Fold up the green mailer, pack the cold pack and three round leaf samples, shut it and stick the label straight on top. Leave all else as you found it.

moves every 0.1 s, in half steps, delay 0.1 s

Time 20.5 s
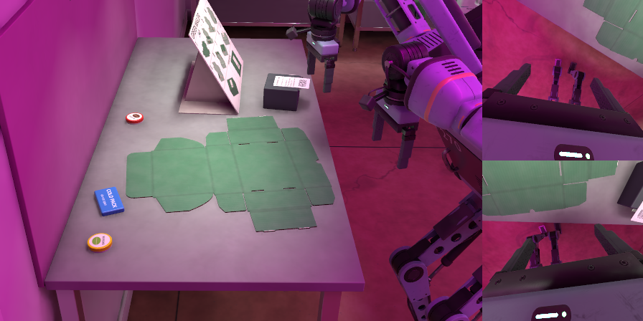C532 R557672625500600500474500596110e600611689 L584669528501600500474500597110e623631463

hold
R500494500 L500494500e495508497
R500480500e507478497 L502480500e482516500
R502462500500500502500e511462496 L502464500e475514501
R502450500e511454496 L500452500500500502500e476502505
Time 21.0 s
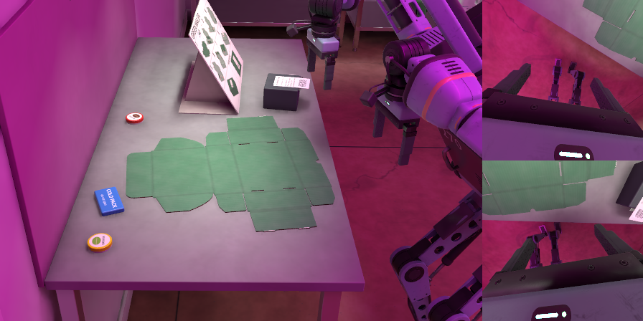C532 R557669625499600500474500596110e600609688 L584666528501600500474500597110e621633463

R500446500e509452494 L500446500e482492509
R500456500e505456495 L500456500e488486508
R500462500e505458497 L500462500e491484506
R498464500e505456497 L500462500e490486508
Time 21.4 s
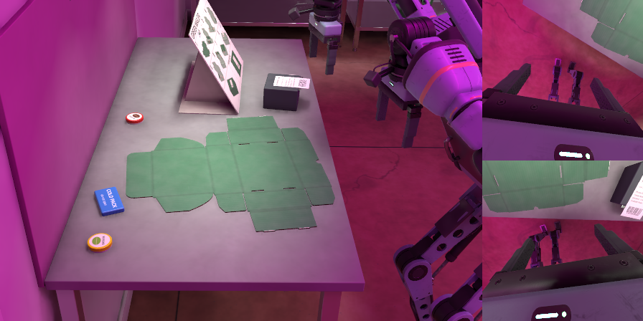C532 R557658625499600499474500596110e602599687 L584655528500600500474500597110e618631464

R498470500e501458496 L498470500e490490508
R498484500500500498500e497466495 L498486500500500498500e493498505
R498498500 L498500498e493506505
hold
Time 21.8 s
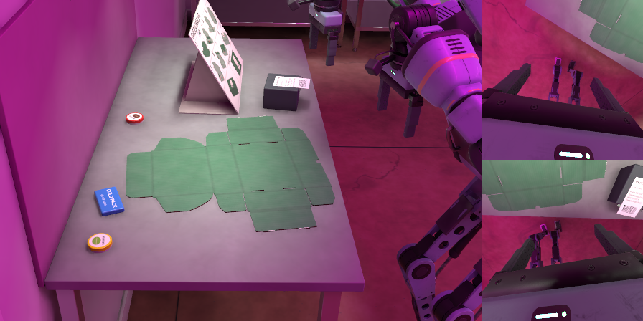C532 R557652625500600500474500596110e603590686 L584650528501600500474500597110e616629466

L500500500
hold
hold
R500500500 B501502499
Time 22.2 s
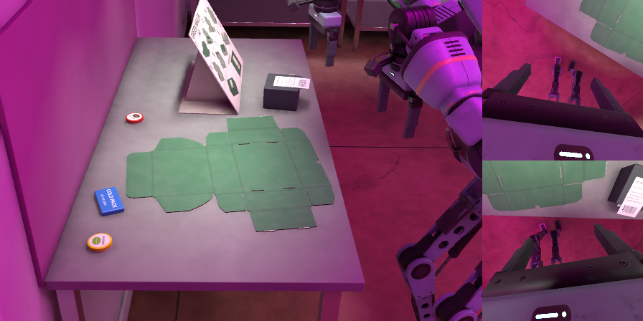C532 R557653625500600500474500596110e602590686 L584651528501600500474500597110e615630466

B503506496
B507512491
B510519486
B513525483
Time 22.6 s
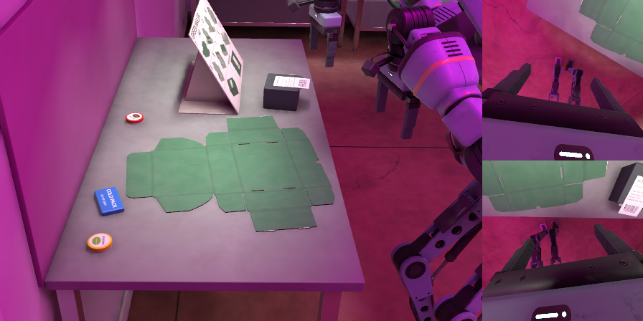C532 R557653624500600499475500597110e603590684 L582650526501600500476500597110e613630464

B516529480
B518531477
B518533476
B519534476
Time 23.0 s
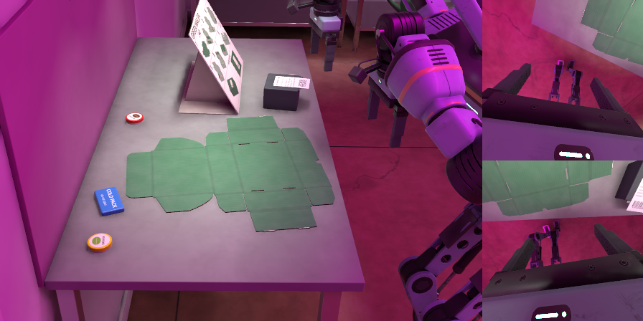C532 R555653617500600500482500598110e606590675 L575650517501600500482500598110e603630454

B518532477
B517530478
B515527480
B512522484
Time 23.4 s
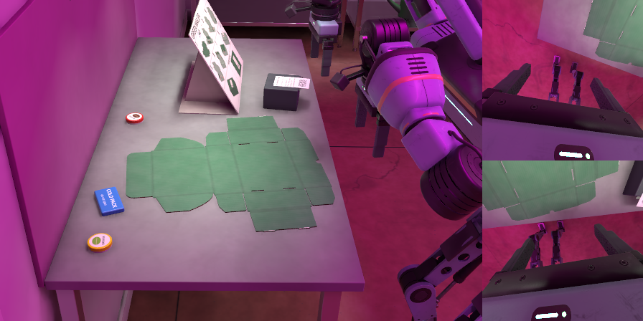C532 R554653609500600500489500599110e608590664 L566651508501600500489500599110e589630444

B509516488
B505510492
hold
hold
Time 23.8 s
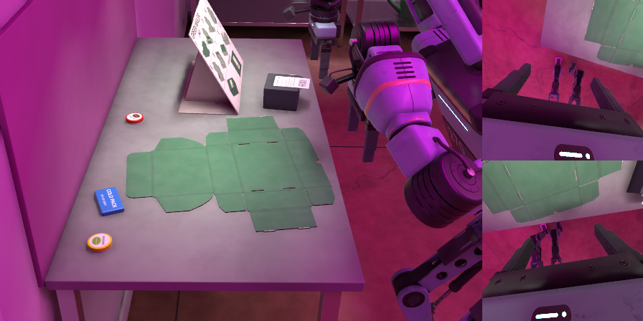C532 R553653606500600500492500600110e609590658 L562651505501600500492500600110e582630439

hold
hold
hold
hold
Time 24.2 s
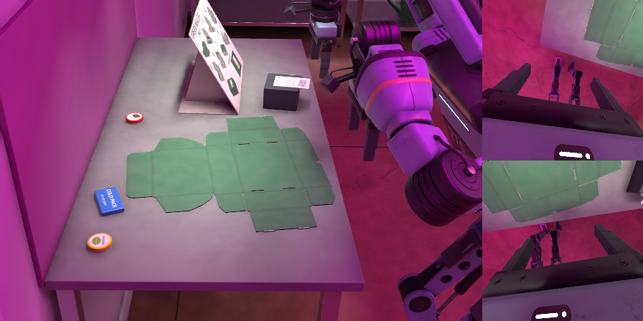C532 R553653607500600500492500600110e610590658 L562650506501600500492500600110e582630439

R500500502
R500498508500502502500
R498496518500504502500
R499494526498508502500e518502514
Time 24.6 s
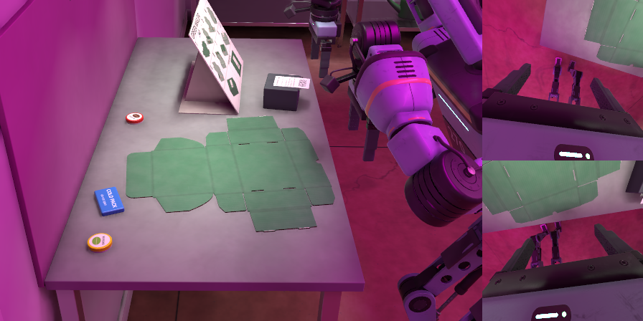C532 R553653608499600500493500600110e610591659 L562650506501600500492500600110e582630439

R498494532497510504500e525502517
R500494541497510505500e530506522
R501494547495512505500e533512527
R502494553493514505500e537516530
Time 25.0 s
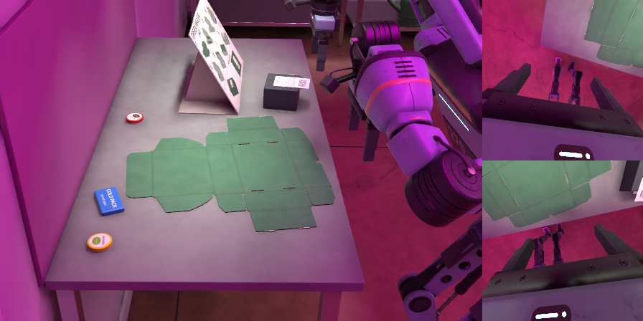C532 R553651616496600497500503600110e615592663 L562650505501600500492500600110e582630439

R502498560493516505500e540520533
R506500562493516505500e542524533
R508504563491516504500e544528535
R510510561489516504500e544534537
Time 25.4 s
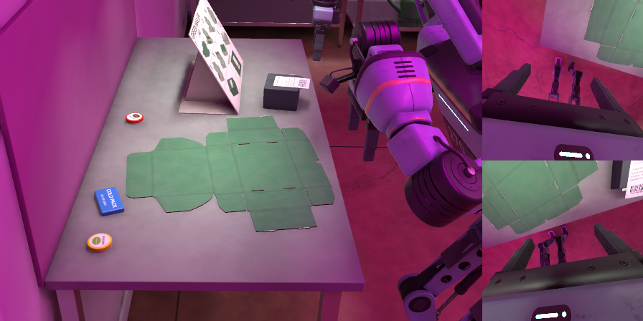C532 R554651628492599491511509599110e624596670 L562651505501600500492500600110e582630439

R513516558487516504500e544542537
R514524554485514503500e541550539
R513528549485512503500e536554536
R510534541483510503500e532558535
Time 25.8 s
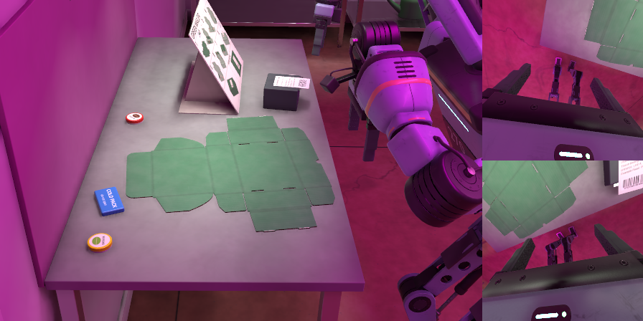C532 R556656641488597481522521595110e633606678 L562650505501600500492500600110e582630439

R508540530482508500500e522562531
R506546520482506500500e515568529
R502550509482502500500e507570526
R499550496482498498500e500568522
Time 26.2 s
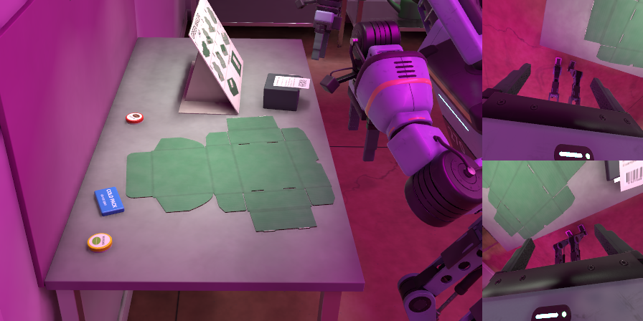C532 R558665646486594468526534590110e639620686 L562650506501600500492500600110e582630439

R496550487484496499500e491566516
R493548476484492499500e483566513
R491546465486490499500e474562509
R488542459488488500500e468558506
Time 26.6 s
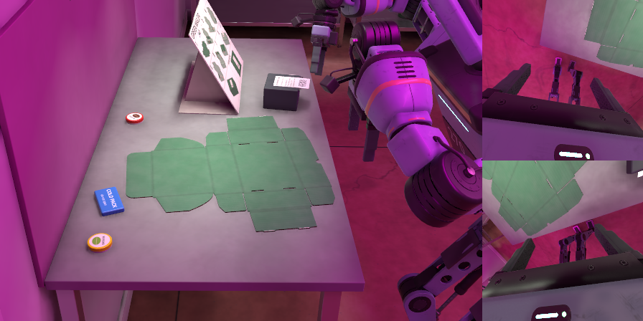C532 R556675642488589456522546586110e637635690 L562651505501600500492500600110e582630439

R487538453488486500500e463550503
R486534448490484498500e458546498
R486528446494484499500e454540495
R488526447496482499500
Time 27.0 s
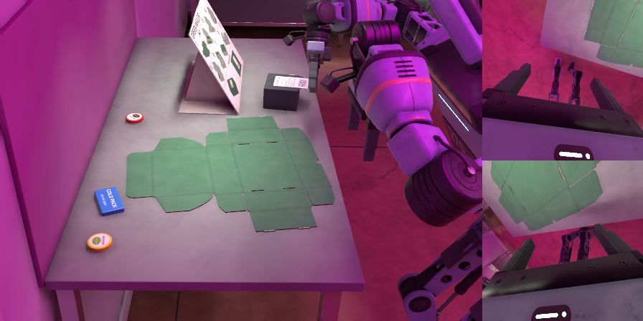C532 R554682633493586449514552584110e629646690 L562650506501600500492500600110e582630439

R490522447498482502500e455528491
R491518451498484502500e459508492
R491512453500484502500e461502490
R493510454502484500500e458506487
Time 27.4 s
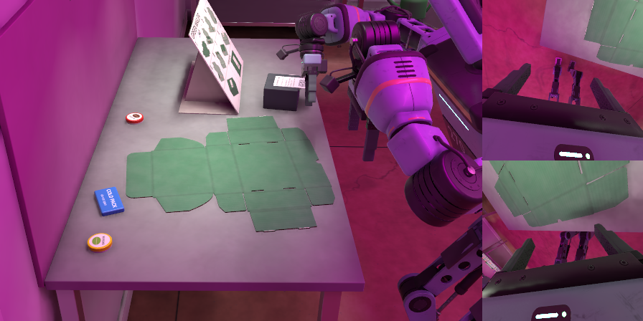C532 R551688620501585447502553585110e619652688 L562651505501600500492500600110e582630439

R494508460502486500500e460506486
R496508469502488500500e471502490
R497506473504490503500e475498491
R498504477504490503500e479498492
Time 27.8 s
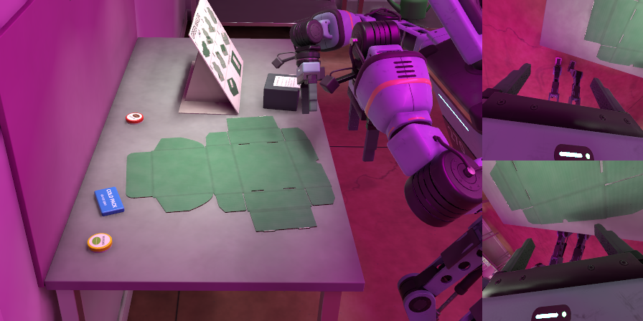C532 R550689612506586449492552585110e611653685 L562651505501600500492500600110e582630439

R497504483502492500500e485496495
R498502489
R499500494500498500500
hold
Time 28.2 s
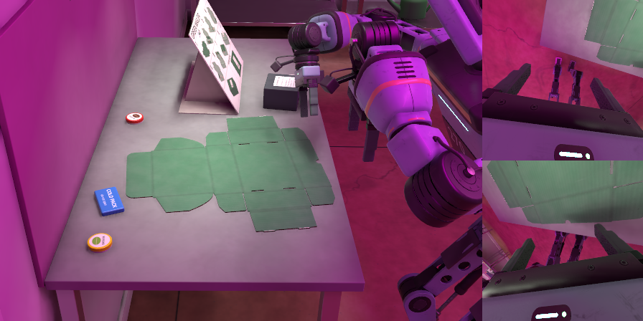C532 R550690609507587450488550586110e607652684 L562651505501600500492500600110e582630439

hold
R488502498 L503516515495512503500e499490506
R474504497500500500488 L506534532490528508494e494482519
R462508496 L508550551485542513500e492470529
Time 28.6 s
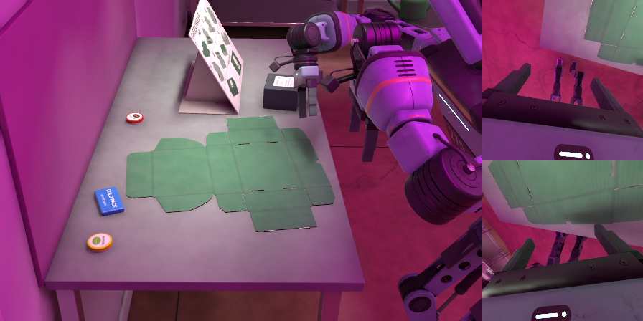C532 R548690608507586450488550586110e606652683 L563653508499600498499502600110e581629440

R452510495500500500467 L512564564480552516483e491454547
R446508493 L513568570478558518500e490446559
R446510495502500500465 L513570570478560518489e490448571
R446510495 L513568570478558518500e482470580
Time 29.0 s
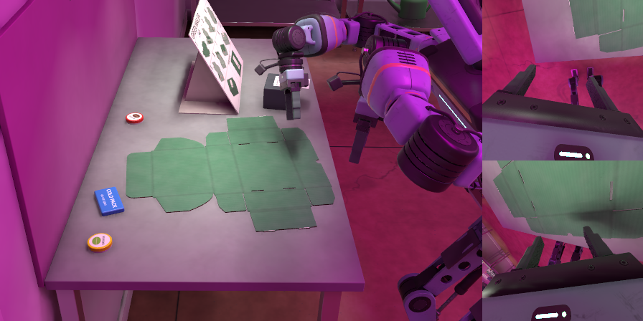C532 R538692607508586450488550586067e598654679 L565667521483598486536519591087e579620449

R446508493500500502465 L514568572478560518488
R444510493 L514570574480558516500
R436512493500500500465 L516568575480558516490
R422520491 L515570576478558518500
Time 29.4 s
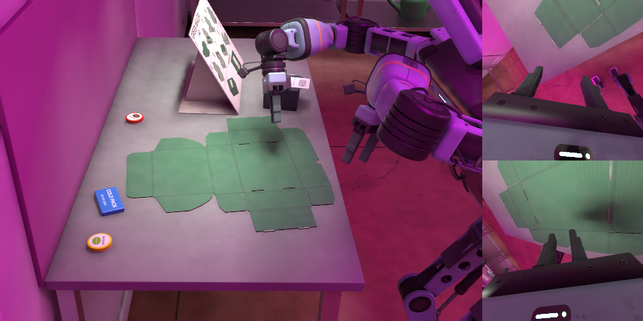C532 R527694605508586450487550585025e589655673 L568680535466592483565536567070e574618468

R416526489 L515570576478558518500
R438536492 L516574575480554516500e498520600
R468542496502502502500 L515574566483548515500
R490528500 L511564545490532510500
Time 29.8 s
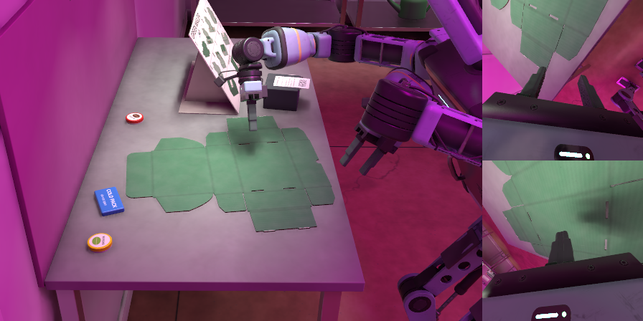C532 R511701603508586450487550586000e578658662 L572698553446583488580555523060e572623491

L506550522497514505500e494540529
R498500500 L501530504500504502500e494530509
Le498514502
hold
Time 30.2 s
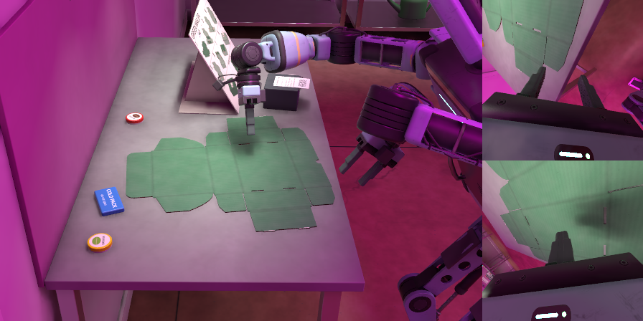C532 R510702603507587451487550586000e578659661 L573707557441581491580559512060e572630500

hold
hold
hold
R501526496 L504500501
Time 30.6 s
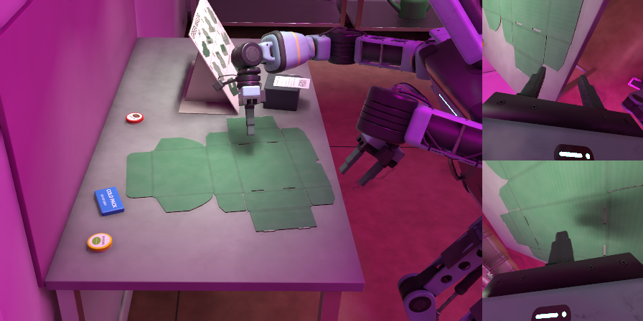C532 R510703603507587451487550586000e578659661 L573707557442581491580559512060e571630500

R504550493 L508502500e496514499
R504562491e499520496 L508504500e496518499
R502560490e501516496 L506502499
R501544494
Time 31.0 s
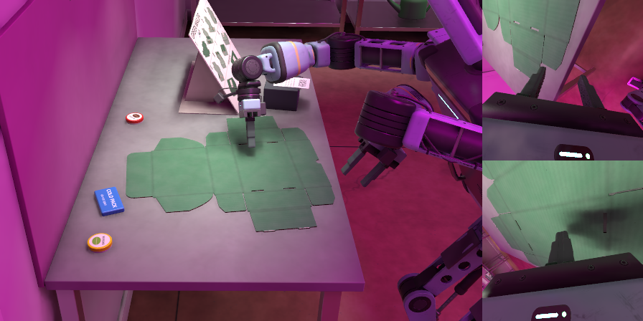C532 R510713602507587451488550586000e578663660 L575707557442581492580559512060e571633500

R502530500
R500518502
R500520500
R506520489
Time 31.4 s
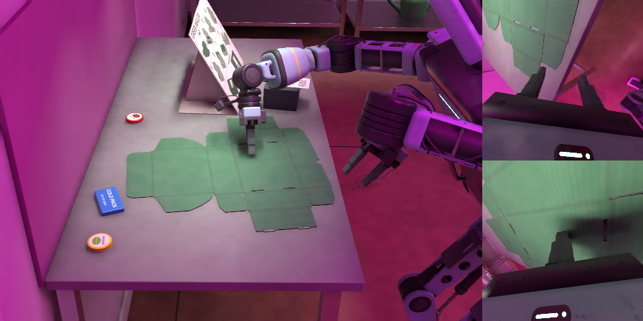C532 R511718601507586450487551585000e578665660 L575707557442581492580559512060e571633500

R512520472
R526520440 L498502500
R538520410
R545520399
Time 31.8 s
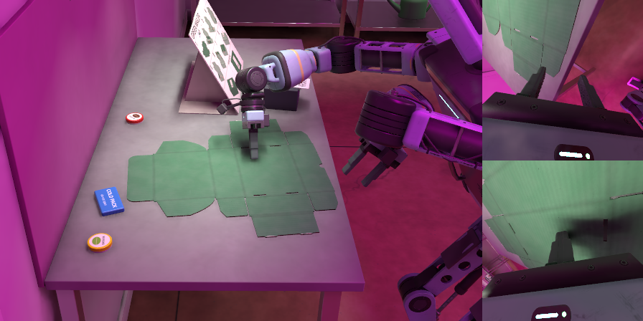C532 R513717594506587450487550586000e578666660 L575708557442581492580559512060e571633500

R547522397e484510476
R547522399e481508472
R547522397e478512465
R547522395e476514458
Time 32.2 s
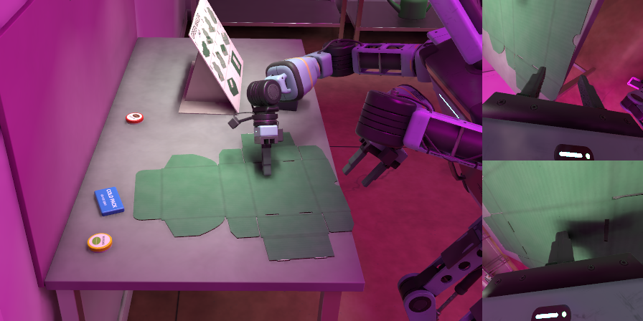C532 R522717574505587451487550586000e575666656 L575708557442581491580559512060e571633500

R547522399
R539522416
R531522437
R519520465
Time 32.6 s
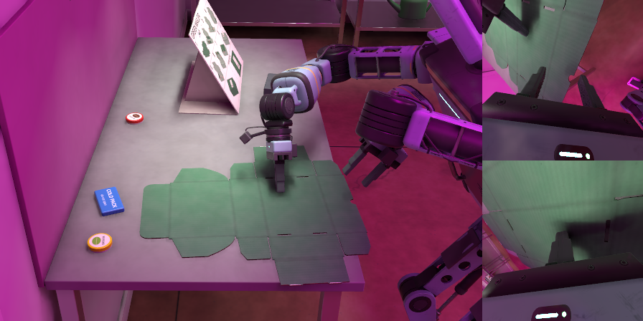C532 R529718556505587450487550586000e570668648 L575708557442581491580559512060e571633500

R511520484
hold
hold
L495514495500504500500
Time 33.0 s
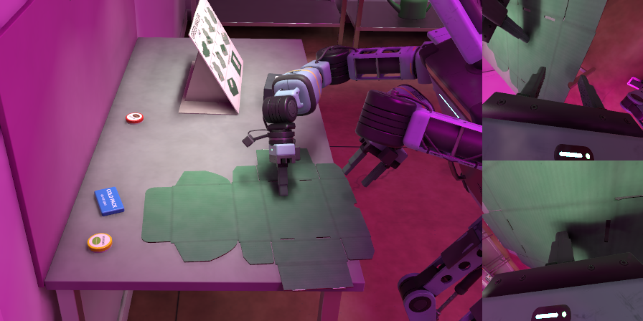C532 R531718553506587450487550586000e569668646 L575708557442581492580559512060e571633500

L489528492500506500500
L482544488500508500500
L476552485500508500500
L472548488500506500500
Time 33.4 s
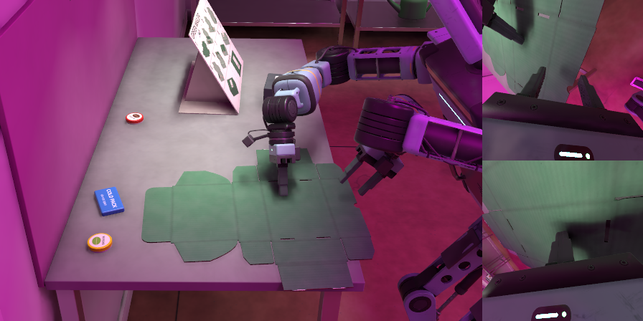C532 R531718553506587450487550586000e569668646 L573715555441581494580559508060e570635499

L471536494
L476508497
L482482496500500498494
L482462496501500494500
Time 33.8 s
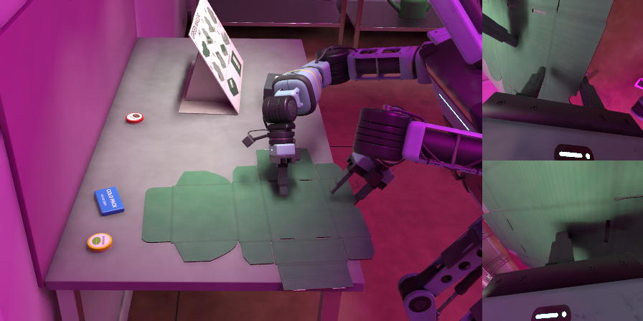C532 R531718553506586450487550586000e569668646 L568720554442581495581559507061e569639496

L474454497500500490485
L470460498501500486500
L470474496503498484478
R507518497 L480492498502498488500
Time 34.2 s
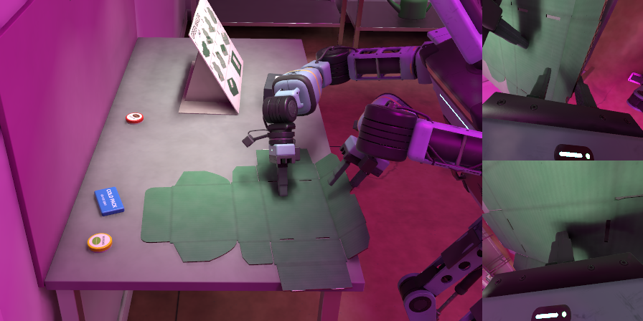C532 R530718553505586450487550585000e569668646 L564712554450586496586551506035e569634489

R507512497 L490502498501500496479e501496496
R502492500501502496500 L496504499500500500500
R499468504501506496500 L498502500500498500493
R493442513498508498500 L498498498
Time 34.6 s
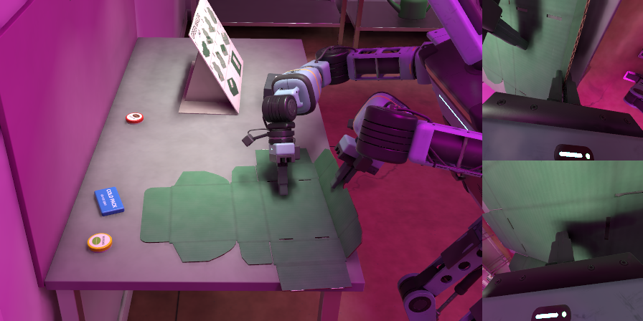C532 R530716553506587450489550586000e569668646 L563712554452588497588548507003e569633487

R489428524496506499500e507462526 L504496499502500498500
R488422549490504500500 L507488497504500499500
R491420574484502499500 L509482498509500498500
R491422588478500498500 L511478496511502498500
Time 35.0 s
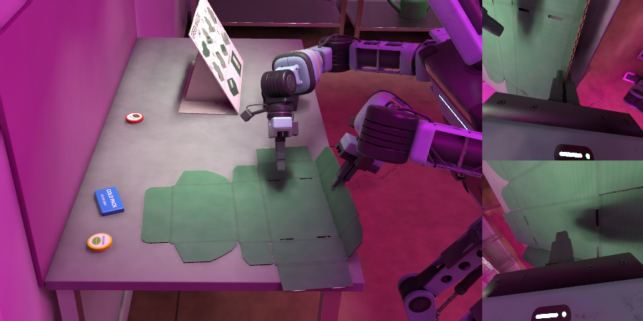C532 R528700561504584445493555583000e571661652 L563710553452588498588548508003e569633486

R485426587474500499500 L515474495513502498500
R466440589466500497500 L522466490517504497500
R448460586458500496516 L529462487519504496500
R432486574454502495500 L531462488519504496500
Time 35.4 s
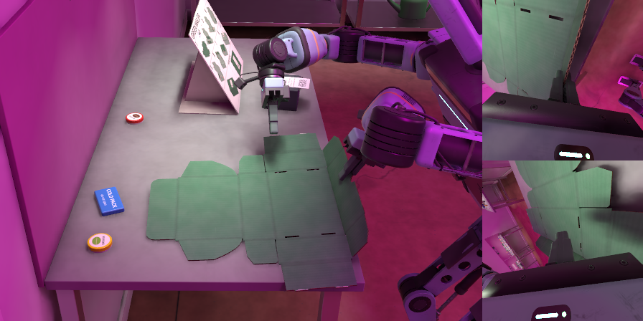C532 R523686581506569428494572569000e581660665 L568703551453588508588546510003e569630479

R423508558455506493527e491534482 L531464488517506495500
R419532529461510490500e473536460 L529472489513506495500
R417550506469512490521 L528480491511504496500
R427554496477512491500 L524486495509502496500
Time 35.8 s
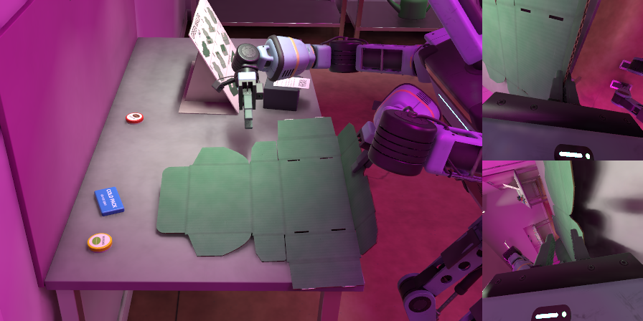C532 R506688591505542410502590543037e580667662 L574696549456588519590543511003e571627469

R440546496481510492500 L517488495509502496500e506496481
R462530496489506494500 L513494496507502497500e505496487
R485512495
R496502499500502500500
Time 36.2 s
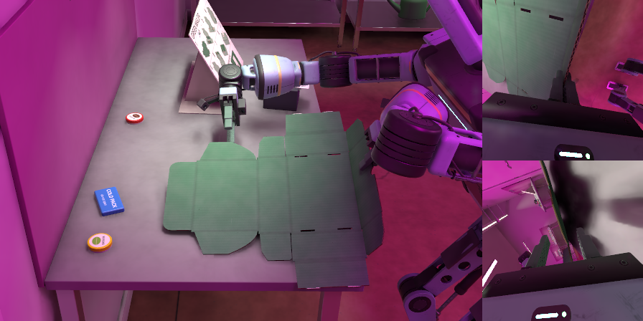C532 R495696590502531405509595531051e572673648 L578693548456587522590542511003e572626466

hold
R500502500
hold
R499502494
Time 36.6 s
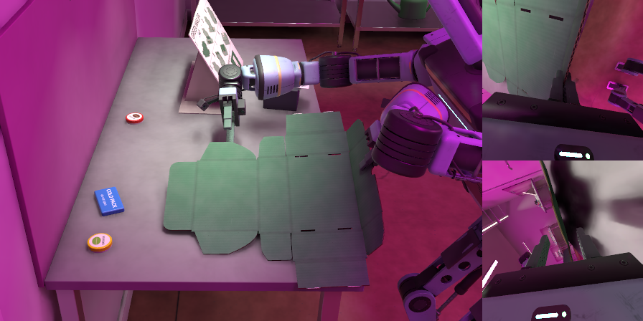C532 R495696590501531405509595531051e572673647 L578694548456587522590542511003e572626466

R498506479498500502500
R498512461495500503495
R498518438493500505500
R496520426491500504500
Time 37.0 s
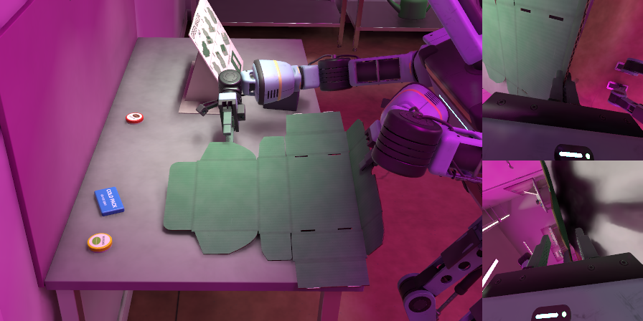C532 R495698584501529404508595529046e571675646 L578694548457587522590542511003e572626466

R498520428
R498516438498500502494
R499514453
R498510467500502500490e496500489
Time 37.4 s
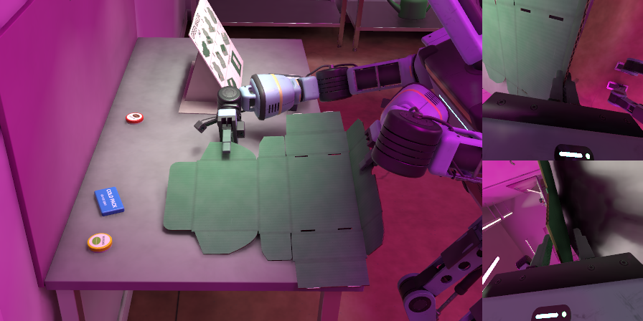C532 R494701571501525403506597525040e570680639 L578694548457587522590542511003e572626466

R499504484e498496498
R499498496500500502484
R500496500499498504500 L500502502501500496500
R498488498500498512484 L498504502
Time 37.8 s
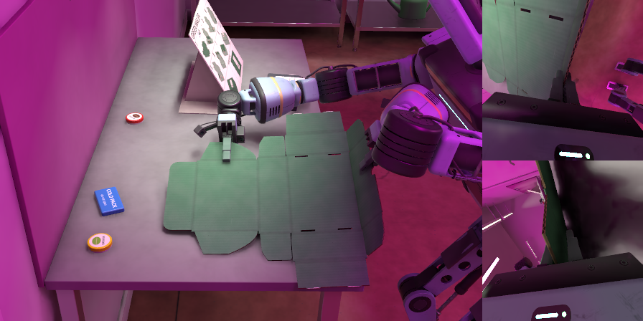C532 R494702566500525403505597525013e569680637 L578694548457587522590542511003e572626466

R497474493496494528500 L491508502499500494500
R496460489494490542500 L487512504498502491500
R498454489492488549500 L479516504494500489500
R502456490492490551500 L475520505493500486500
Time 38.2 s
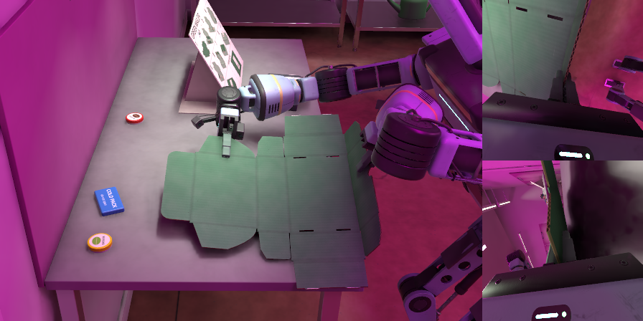C532 R493697565500522402486597522003e569679637 L576695548461589522592538509003e572627466

R509462494490490551500 L473522505491500486500
R515466495489490553500 L470522506490500488500
R523472498489490553500e516514522 L468522506490498488500
R529474500489492553500 L466522505490498488500
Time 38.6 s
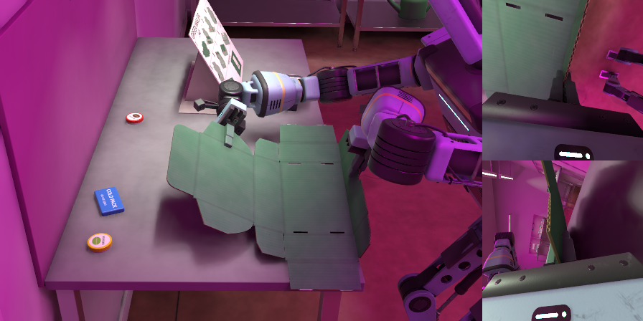C532 R494688564499515401449585513003e570681638 L572700550472595516596528504003e571630467

R534478503490492551500 L466520505490498488500
R540480504492492551500 L470520506492496490500
R546486505492494551500 L472520507494496491500
R549490508494494552500 L472520507494498491500
